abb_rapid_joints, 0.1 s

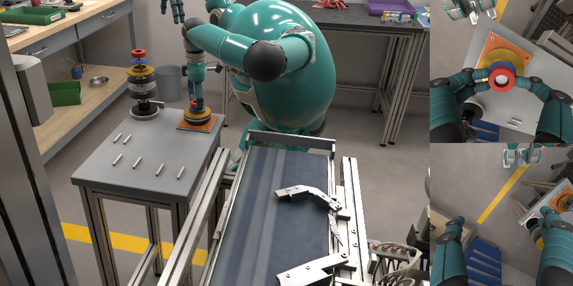R joints 27 145 38 114 -29 90 141, 317 -194 272, 0 0 -100, 0 100 0, 126, tips 0 -75 146, 12 74 147, -12 74 147. L joints 116 68 -71 130 -76 89 161, 375 128 67, 0 0 -100, 30 95 0, 37, tips 0 29 130, 12 -25 131, -12 -25 131. Torso joints 381. Base. Camera 831 1094 597, -40 -75 -53, -88 47 0
T_ROB_R: MoveAbsJ [26.5,144.6,37.6,114.3,-29.4,89.6,141.4], vmax, fine, tool0;
T_ROB_R: g_MoveTo 126.1;
T_ROB_R: Set_thumb [0.0,-74.9,145.6];
T_ROB_R: Set_index [11.5,73.6,146.7];
T_ROB_R: Set_middle [-11.5,73.6,146.7];
T_ROB_L: MoveAbsJ [116.0,68.0,-70.6,130.2,-76.2,89.4,161.2], vmax, fine, tool0;
T_ROB_L: g_MoveTo 36.5;
T_ROB_L: Set_thumb [0.0,28.7,129.5];
T_ROB_L: Set_index [11.5,-25.0,130.7];
T_ROB_L: Set_middle [-11.5,-24.8,130.6];
Set_torso [381.4];
Set_base [0.0,0.0,0.0];

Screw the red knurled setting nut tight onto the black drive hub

T_ROB_R: MoveAbsJ [26.7,144.5,37.6,114.3,-29.4,89.8,141.4], vmax, fine, tool0;
T_ROB_L: MoveAbsJ [115.5,67.7,-69.8,130.2,-76.3,90.1,138.1], vmax, fine, tool0;
T_ROB_L: g_MoveTo 19.7;
T_ROB_L: Set_thumb [0.0,12.7,122.5];
T_ROB_L: Set_index [11.5,-14.0,125.8];
T_ROB_L: Set_middle [-11.5,-14.8,125.6];
Set_base [-0.1,0.1,0.0];
